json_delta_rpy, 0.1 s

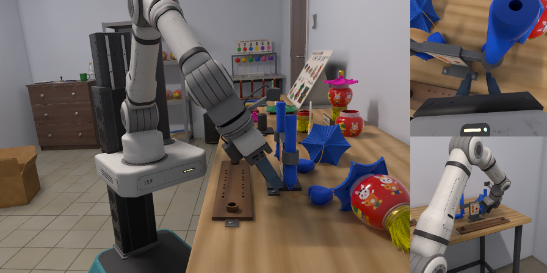R 673 11 41, 21 47 -86, 90 -43 -1, 34. Base. Camera 1089 -415 287, -81 53 -25, 56 82 -6

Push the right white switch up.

{"arm": {"position": {"x": 0.0, "y": 0.0, "z": 2.5}}}
